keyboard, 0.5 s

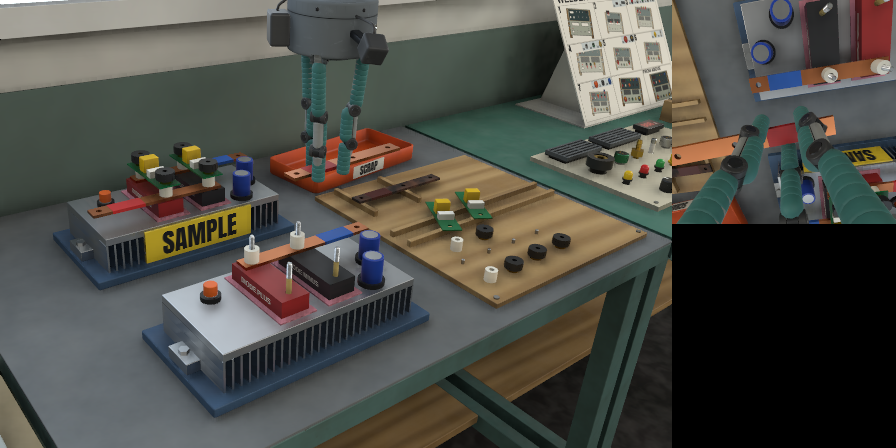R 5 329 812, 0 100 -1, -30 -1 -95, 31. Camera 494, 3 45 89, 100 -6 0

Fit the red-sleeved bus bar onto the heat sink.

> a40 f2 s116 e2 x5
